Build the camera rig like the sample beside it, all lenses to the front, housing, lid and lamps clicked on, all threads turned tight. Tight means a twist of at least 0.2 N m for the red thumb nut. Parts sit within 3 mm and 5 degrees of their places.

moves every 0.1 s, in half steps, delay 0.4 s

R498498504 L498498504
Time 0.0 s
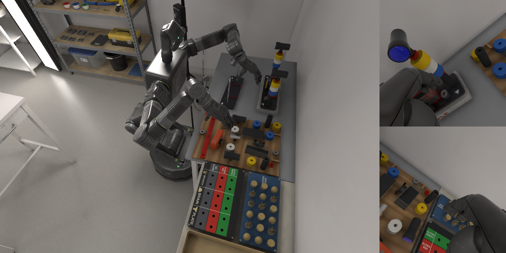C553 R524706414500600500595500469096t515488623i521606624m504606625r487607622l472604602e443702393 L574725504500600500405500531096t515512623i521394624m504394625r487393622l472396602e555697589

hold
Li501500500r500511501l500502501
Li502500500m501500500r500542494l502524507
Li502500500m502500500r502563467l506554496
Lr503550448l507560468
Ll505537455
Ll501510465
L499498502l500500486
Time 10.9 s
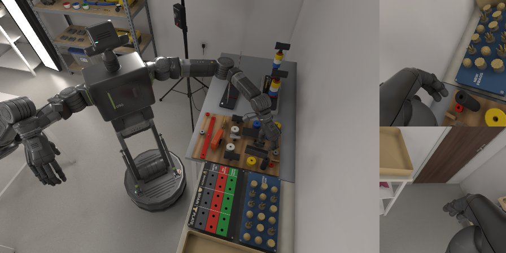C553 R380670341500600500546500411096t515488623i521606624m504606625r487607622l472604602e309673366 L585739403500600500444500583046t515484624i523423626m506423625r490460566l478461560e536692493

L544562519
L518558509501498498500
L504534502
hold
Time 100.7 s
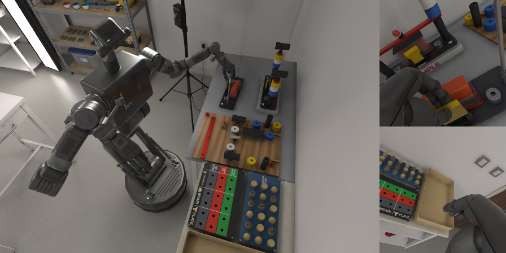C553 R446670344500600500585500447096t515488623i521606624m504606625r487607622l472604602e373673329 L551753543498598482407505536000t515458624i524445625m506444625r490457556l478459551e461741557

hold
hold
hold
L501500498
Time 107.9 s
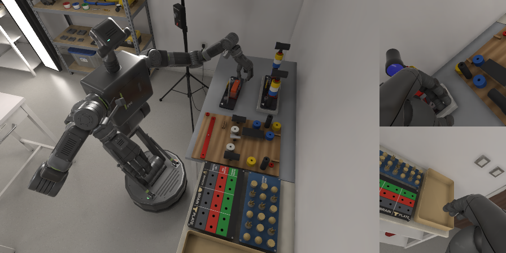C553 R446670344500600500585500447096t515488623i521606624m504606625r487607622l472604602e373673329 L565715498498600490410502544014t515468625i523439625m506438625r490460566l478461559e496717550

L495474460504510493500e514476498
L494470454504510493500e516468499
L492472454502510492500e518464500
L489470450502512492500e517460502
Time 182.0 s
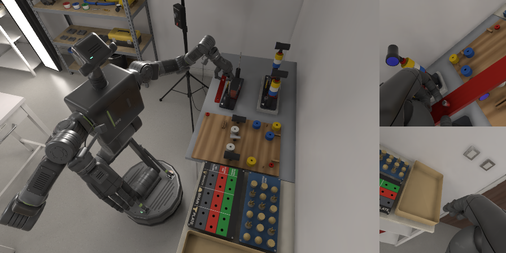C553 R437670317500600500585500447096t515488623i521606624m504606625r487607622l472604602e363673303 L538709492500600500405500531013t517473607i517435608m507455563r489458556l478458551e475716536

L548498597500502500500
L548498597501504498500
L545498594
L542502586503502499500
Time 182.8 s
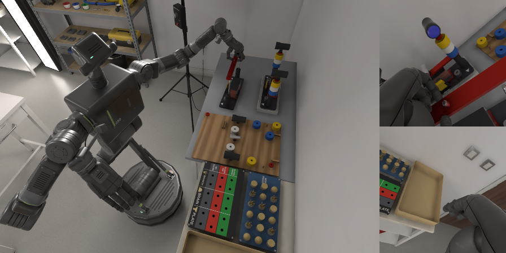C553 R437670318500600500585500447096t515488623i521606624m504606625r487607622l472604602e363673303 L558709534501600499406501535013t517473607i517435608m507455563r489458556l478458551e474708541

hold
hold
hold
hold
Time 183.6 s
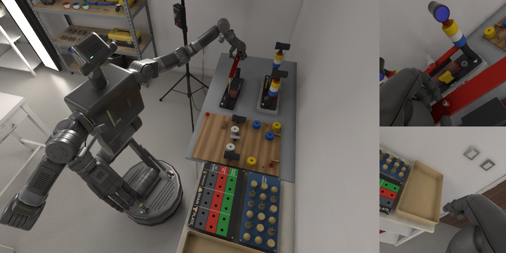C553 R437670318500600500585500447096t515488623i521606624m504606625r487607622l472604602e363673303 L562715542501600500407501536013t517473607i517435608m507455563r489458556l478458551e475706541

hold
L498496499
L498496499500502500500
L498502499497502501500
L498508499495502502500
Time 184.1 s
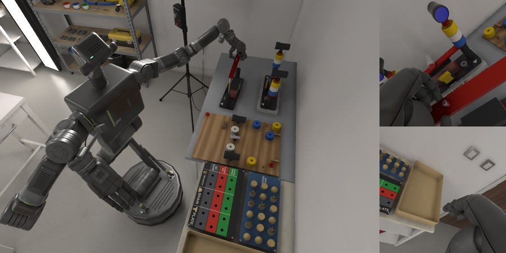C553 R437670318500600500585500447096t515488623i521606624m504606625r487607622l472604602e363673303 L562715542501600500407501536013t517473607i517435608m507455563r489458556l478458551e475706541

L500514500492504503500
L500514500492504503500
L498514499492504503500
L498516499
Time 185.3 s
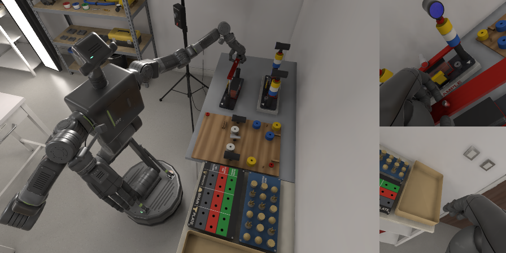C553 R437670318500600500585500447096t515488623i521606624m504606625r487607622l472604602e363673303 L562721542499600493408501539013t517473607i517435608m507455563r490457556l478458551e475708540

L498516499
hold
hold
L501502498
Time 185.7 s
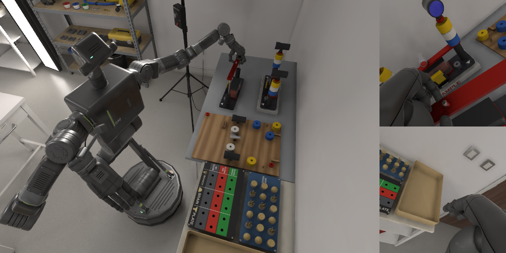C553 R437670318500600500585500447096t515488623i521606624m504606625r487607622l472604602e363673303 L562722542499600492408502538013t517473607i517434608m507455563r490457556l478458551e475709540

L501490498t501478488
L500486500500498500500
L498488499500496500500
L496496498500496500500
L497498496
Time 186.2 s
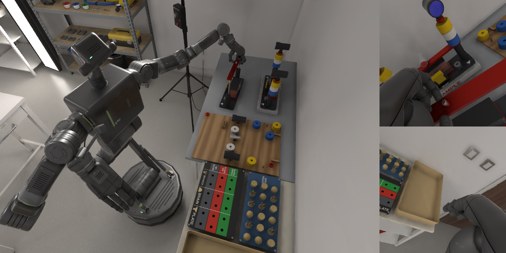C553 R437670317500600500585500447096t515488623i521606624m504606625r487607622l472604602e363673303 L562722542499600492408502538013t517473607i517434608m507455563r490457556l478458551e475709540

L497504496
L499510497
L499512497
L499512497
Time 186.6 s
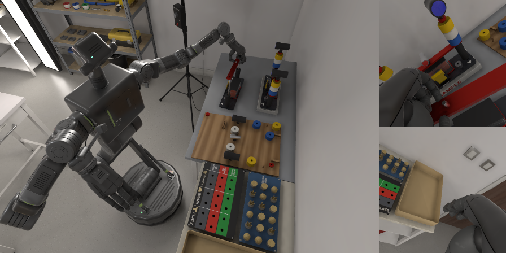C553 R437670318500600500585500447096t515488623i521606624m504606625r487607622l472604602e363673303 L562721542498600492407501536013t515473607i517434608m507455563r490457556l478458551e475709540

hold
L500514500
hold
hold
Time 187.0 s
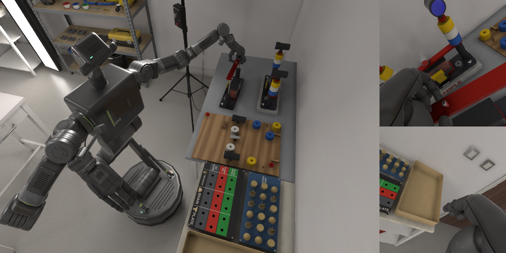C553 R437670317500600500585500447096t515488623i521606624m504606625r487607622l472604602e363673303 L562722542499600492407502536013t515472607i517434608m507455563r490457556l478458551e475710540

L500500500
L501490498
L501488498499494502500
L498488495500490500500
L496494494
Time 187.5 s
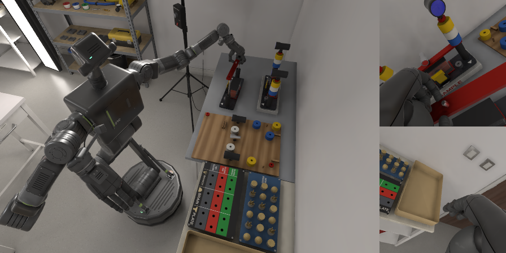C553 R436670317500600500585500447096t515488623i521606624m504606625r487607622l472604602e363673303 L561722542500600492407502536013t515472607i517434608m507455563r490457556l478458551e475710540

L497500496
L498506499
L498510499
L499510497
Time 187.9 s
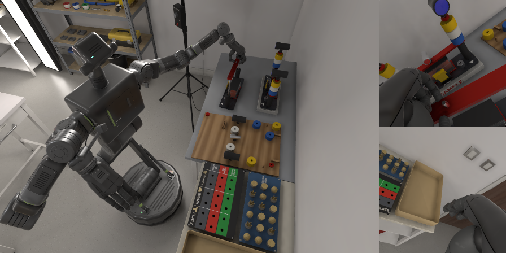C553 R437670318500600500585500447096t515488623i521606624m504606625r487607622l472604602e363673303 L562721542499600492405501532013t515472607i517434609m507455563r490457556l478458551e475710540

L499508497
hold
hold
Lt503479488i505523485
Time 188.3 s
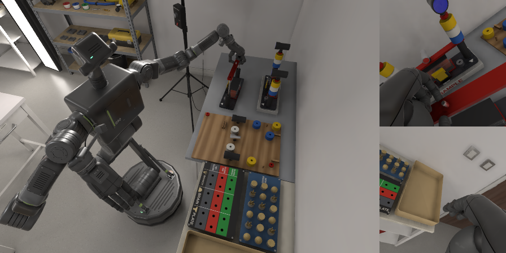C553 R437670318500600500585500447096t515488623i521606624m504606625r487607622l472604602e363673303 L561723542499600492405501532013t515472607i517434609m507455563r490457556l478458551e474711540

hold
L498498499
L498510499
L498522499498498499500
L498528499496498498500e489518499
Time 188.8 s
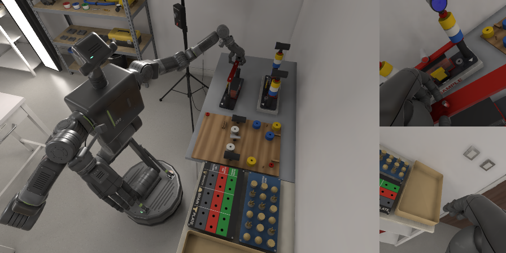C553 R437670318500600500585500447096t515488623i521606624m504606625r487607622l472604602e363673303 L562724542499600492405501532013t515472607i517434608m507455563r490457556l478458551e474712539

L498524499
L496514498
hold
hold
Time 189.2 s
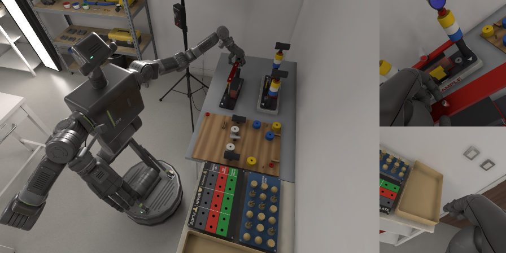C553 R437670318500600500585500447096t515488623i521606624m504606625r487607622l472604602e363673303 L561727542499600492405502532013t516473607i518434609m507455563r490457556l478458551e473714539

L499486497
L499480497
L498482499
hold
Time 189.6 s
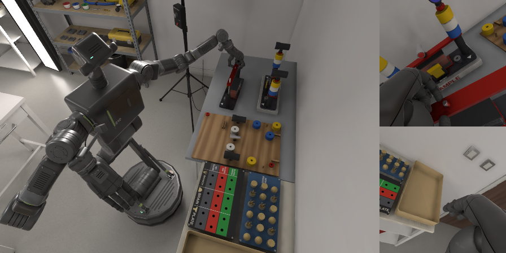C553 R437670318500600500585500447096t515488623i521606624m504606625r487607622l472604602e363673303 L561731542500600491405503531013t516472607i518434609m507455563r490457556l478458551e472716539

hold
L499496497t504479489
hold
hold
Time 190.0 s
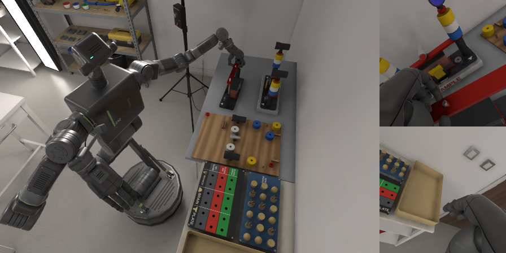C553 R437670318500600500585500447096t515488623i521606624m504606625r487607622l472604602e363673303 L561728542500600491405503531013t516472607i518434609m507455563r490457556l478458551e472715539

L500496500496500500500
L500496500492500503500
L500496500
hold
L499500497
L499504497
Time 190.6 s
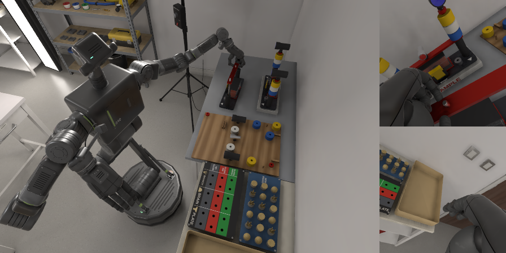C553 R437670318500600500585500447096t515488623i521606624m504606625r487607622l472604602e363673303 L562728542499599488405503531013t516473607i518434608m507455563r490457556l478458551e473715539

L499508497
L498508499
L498506499
hold
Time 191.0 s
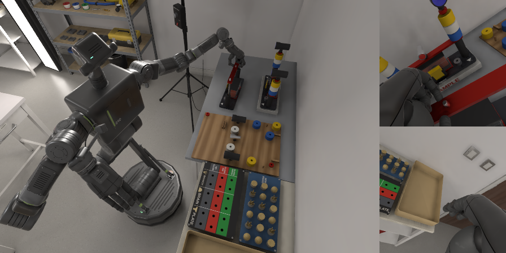C553 R437670318500600500585500447096t515488623i521606624m504606625r487607622l472604602e363673303 L562729542498599487405503531013t516473607i518435608m507455563r490457556l478458551e473714539

hold
hold
L499512497
L499530497
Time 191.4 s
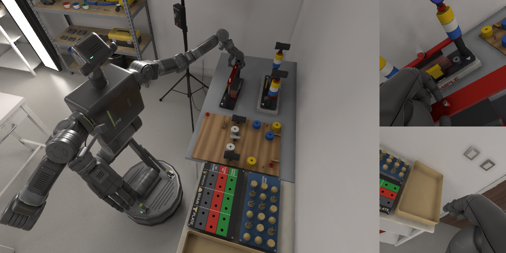C553 R437670318500600500585500447096t515488623i521606624m504606625r487607622l472604602e363673303 L562731542498599487405503531013t516473607i518435608m507455563r490457556l478458551e473715539

L498550499
L498560499
L499568497
L499566497
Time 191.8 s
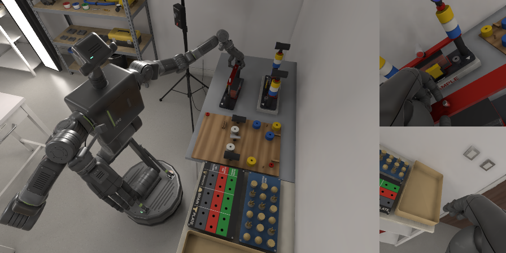C553 R437670318500600500585500447096t515488623i521606624m504606625r487607622l472604602e363673303 L562733542498599487405503531013t516473607i518435608m507455563r490457556l478458551e473715539

L498552499
L498538499
L498524499
L499518497
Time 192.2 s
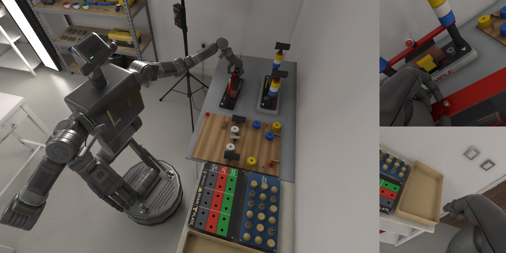C553 R437670318500600500585500447096t515488623i521606624m504606625r487607622l472604602e363673303 L562746542498599487405502531013t516473607i518435608m507455563r490457556l478458551e471721536

hold
hold
L498498499
hold
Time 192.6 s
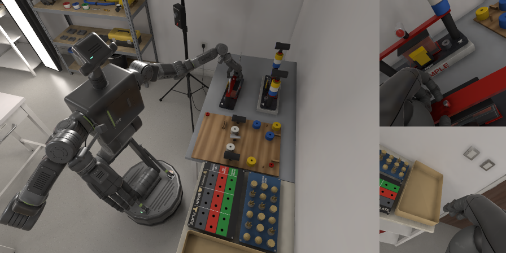C553 R437670318500600500585500447096t515488623i521606624m504606625r487607622l472604602e363673303 L562755542498599487405503531013t516473607i518435608m507455563r490457556l478458551e469725535

Lt503483492i503518489
Lt501494498i501507497
Lt500501500i501500500
Lt500502500i500499500
Lt500502500i500498500
Lt500503500i500497500
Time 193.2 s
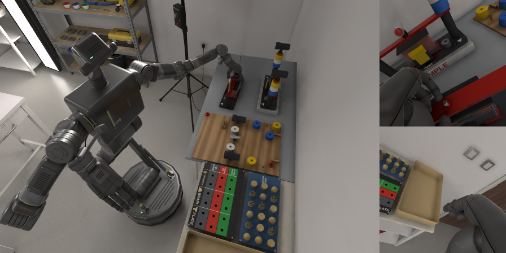C553 R437670318500600500585500447096t515488623i521606624m504606625r487607622l472604602e363673303 L562755542498599487405503531013t516473607i518434608m507455563r490457556l478458551e469726534

Lt499506500i499493500m500501502r500501501l500501501
Lt500505499i499494499m500501505r500500503l500500503
Lm500500506r500501504l500501504
Li499499499m500500506r501503505l501502506
Lm500500506r500502505
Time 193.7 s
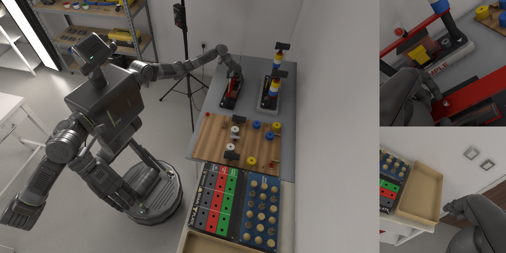C553 R437670318500600500585500447096t515488623i521606624m504606625r487607622l472604602e363673303 L562755542498599487405503531017t516475607i518432609m507455563r490457556l478458551e469726534

L499496497t500499500m500501505r500501505l501500502
Ll500500502
Lr500500502
Lr500500501
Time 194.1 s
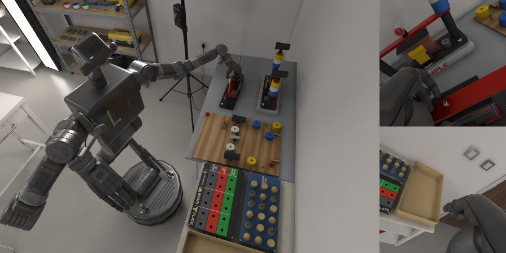C553 R437670318500600500585500447096t515488623i521606624m504606625r487607622l472604602e363673303 L562755542498599487405503531024t516480606i517426608m507456569r490459560l478460555e469726534

Ll501501501
hold
L499494497
L499476497
L498454495
L490434479
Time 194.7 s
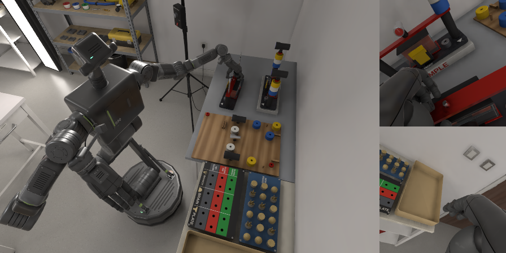C553 R437670318500600500585500447096t515488623i521606624m504606625r487607622l472604602e363673303 L562755542498599487405503531023t516479606i516426608m507457574r490460566l479461560e469726534

L480424459502502501500
L472422439
L467424428500504500500
L465430422500504500500
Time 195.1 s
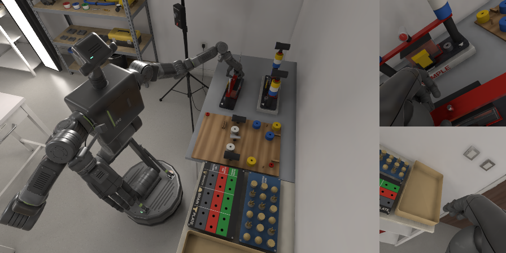C553 R437670318500600500585500447096t515488623i521606624m504606625r487607622l472604602e363673303 L561749541499599487405503531023t516479606i516426608m507457574r490460566l479461560e470724535

L464430420502504501500
L464430420502504501500
L463430417
L461434416500504500500
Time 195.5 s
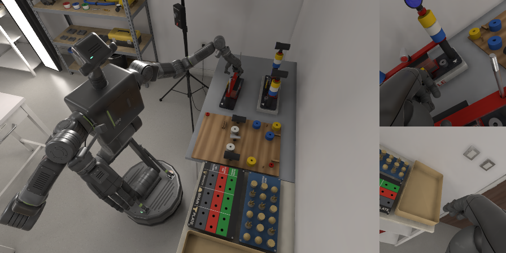C553 R437670318500600500585500447096t515488623i521606624m504606625r487607622l472604602e363673303 L555734529499599488406503533023t516479606i516426608m507457574r490460566l479461560e468724536

L462442414
L459452411500504500500
L458462405502504501500
L455474402503506499500e516476504
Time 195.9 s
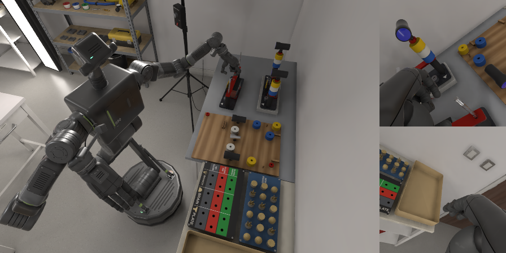C553 R437670318500600500585500447096t515488623i521606624m504606625r487607622l472604602e363673303 L548720512499599490406502535023t516479606i516426608m507457574r490460566l479461560e469723536

L455486402
L455494402500504500500
L456496400500504500500
L458498401502506501500
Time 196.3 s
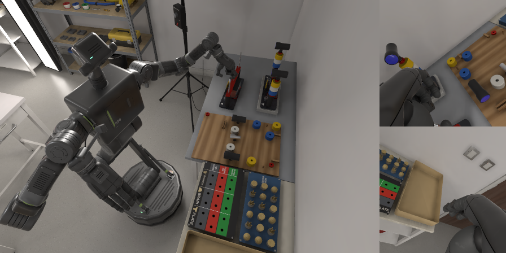C553 R437670317500600500585500447096t515488623i521606624m504606625r487607622l472604602e363673303 L539710493498600492407502537023t516479606i516426608m507457574r490460566l479461560e473719536

L458498408
L467498428500504500500
L477498448
L489498472
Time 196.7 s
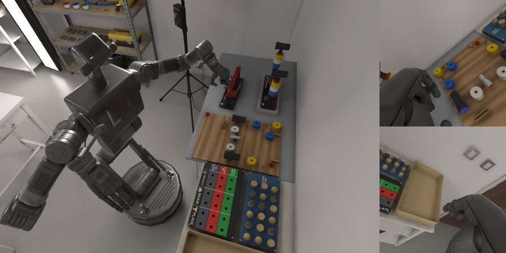C553 R437670317500600500585500447096t515488623i521606624m504606625r487607622l472604602e364673303 L530709472499600493409502540023t516479606i516426608m507457574r490460566l479461560e477714537

L497498492
hold
hold
hold
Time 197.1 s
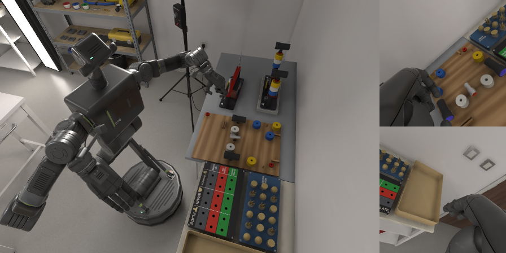C553 R437670317500600500585500447096t515488623i521606624m504606625r487607622l472604602e364673303 L523709459499600494410501543023t516479606i516426608m507457574r490460566l479461560e483706535

hold
hold
hold
hold
L500498496
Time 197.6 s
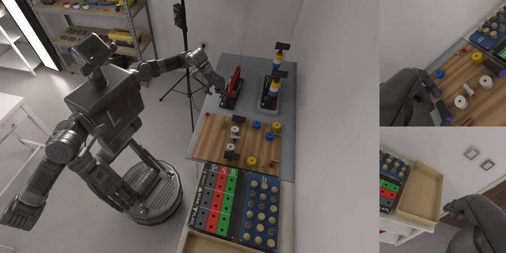C553 R437670317500600500585500447096t515488623i521606624m504606625r487607622l472604602e364673303 L523709458498600494410501543023t516479606i516426608m507457574r490460566l479461560e483706535

L495496487500502500500
L491494478500506500500
L487492471498508499500e514492485
L486490466498508499500e517486488
L481488462498508499500e521480484
L478488458500510500500e525476481
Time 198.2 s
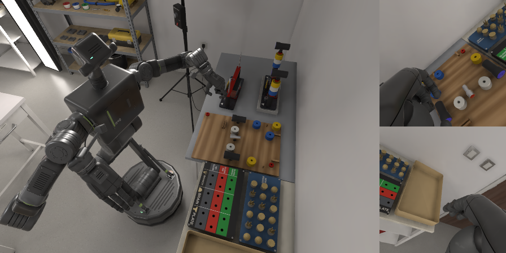C553 R437670317500600500585500447096t515488623i521606624m504606625r487607622l472604602e363673303 L523709457498600494410501543023t516479606i516426608m507457574r490460566l479461560e484705534

L476486459501510498500e524472478
L477488462503508499500e523470485
L477488466503508499500e521466484
L478488471504508497500e519466485
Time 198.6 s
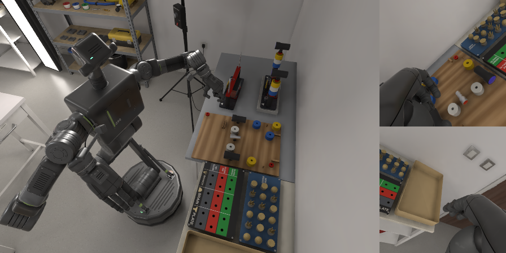C553 R437670317500600500585500447096t515488623i521606624m504606625r487607622l472604602e363673303 L519707449498600493413502549023t516479606i516426608m507457574r490460566l479461560e488703531

L478488476504506497500e516464486
L480492481504504497500e512468488
L485494486503504499500e508472493
L489494490503504499500e505478498
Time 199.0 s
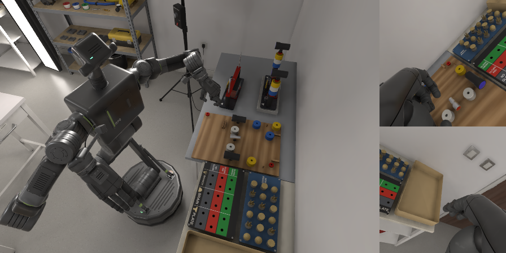C553 R437670317500600500585500447096t515488623i521606624m504606625r487607622l472604602e363673303 L515705442499600495416502554023t516479606i516426608m507457574r490460566l479461560e493697527

L492494494e504482497
Le502492496
L496498498
hold
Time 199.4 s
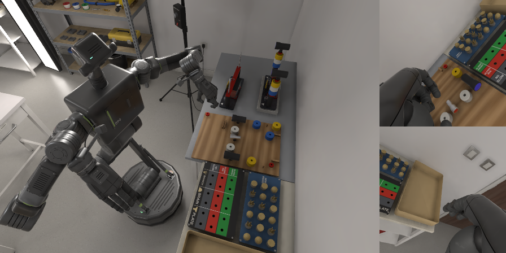C553 R437670317500600500585500447096t515488623i521606624m504606625r487607622l472604602e363673303 L511704438501600498418501557023t516479606i516426608m507457574r490460566l479461560e496690524

hold
hold
hold
L499500502
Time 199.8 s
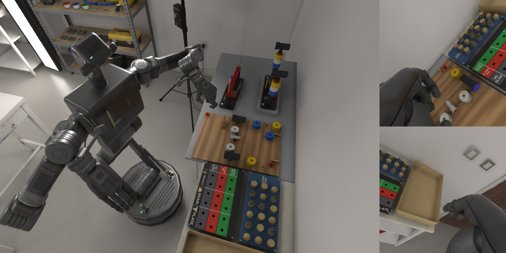C553 R437670317500600500585500447096t515488623i521606624m504606625r487607622l472604602e363673303 L510703437501600499418501558023t516479606i516426608m507457574r490460566l479461560e497688524

L498500504
hold
L499498502
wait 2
Li500500501
Lt501503506i500495508m499500507
